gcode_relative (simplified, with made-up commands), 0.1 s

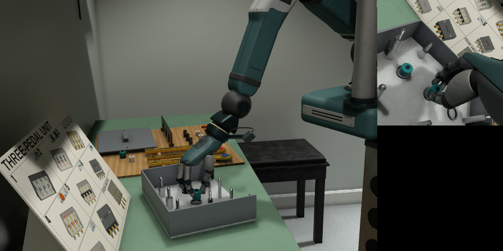R 102 556 823, -1 4 -100, 12 99 4, 13, tips 15 35 124, 24 62 126, 6 62 125. Base. Camera -758 1020 1261, 86 -44 -27, -47 -88 -4

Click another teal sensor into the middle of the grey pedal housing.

G91 G1 X0.7 Y0.2 Z-1.1 A0.0 B0.0 C0.0 S0.0
